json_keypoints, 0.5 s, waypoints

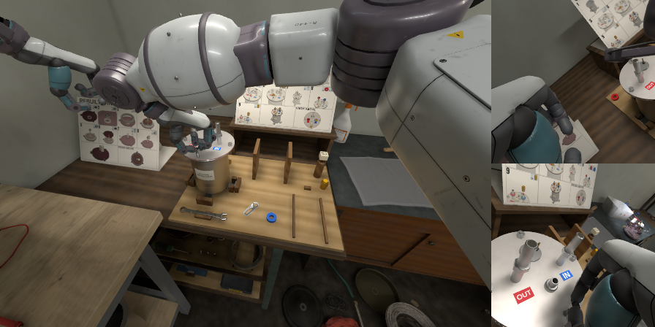R 650 244 244, 1 0 -100, 53 -85 0, 1, tips 24 42 132, 27 70 135, 9 56 78. L 630 510 372, 0 1 -100, -98 20 0, 11, tips 24 -36 133, 26 -80 135, 9 -54 93. Base. Head 11 40. Camera 227 16 578, 76 14 -64, 19 -98 0
{"right": {"points": [649.0, 244.0, 363.8, 644.2, 252.7, 243.8, 655.2, 235.2, 243.9], "thumb": [24.5, 42.2, 132.4], "index": [27.2, 70.4, 134.9], "middle": [8.8, 56.3, 78.2]}, "left": {"points": [629.6, 509.7, 491.9, 614.5, 513.5, 372.0, 644.8, 507.3, 371.9], "thumb": [24.2, -35.9, 133.1], "index": [25.9, -80.0, 135.3], "middle": [8.9, -54.4, 92.8]}, "base": [0.0, 0.0, 0.000], "head": [0.189, 0.694]}

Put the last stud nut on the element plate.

{"right": {"points": [649.0, 244.0, 351.8, 644.4, 252.4, 231.8, 655.0, 235.5, 231.9], "thumb": [25.1, 47.7, 130.0], "index": [28.5, 64.1, 131.6], "middle": [8.8, 56.3, 78.1]}, "left": {"points": [629.2, 510.2, 491.3, 614.9, 513.6, 371.2, 644.9, 507.3, 371.4], "thumb": [24.1, -36.1, 133.0], "index": [25.8, -79.7, 135.0], "middle": [8.9, -54.4, 92.9]}, "base": [0.0, 0.1, 0.001], "head": [0.174, 0.694]}
